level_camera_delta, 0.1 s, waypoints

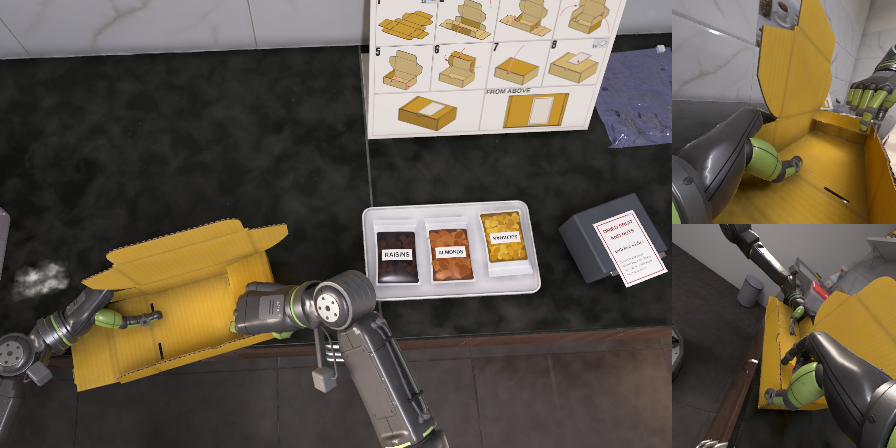R -115 932 148, -15 99 0, -99 -15 4, 30, tips 20 13 125, 15 72 125, 6 43 73, -10 41 64, -21 39 58. L -297 974 204, 87 49 8, -19 48 -85, 40, tips 24 -24 124, 19 -82 125, 4 -76 125, -13 -72 122, -27 -74 109. Base. Camera 1842, 1 94 33, 100 -1 0

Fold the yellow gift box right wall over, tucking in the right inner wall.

R494501505500494498488t495503499i500505500m500500500r500500499l500500500 L504509495499502500505t490508501i501505501m500501500r500499500l499500500 B500500500
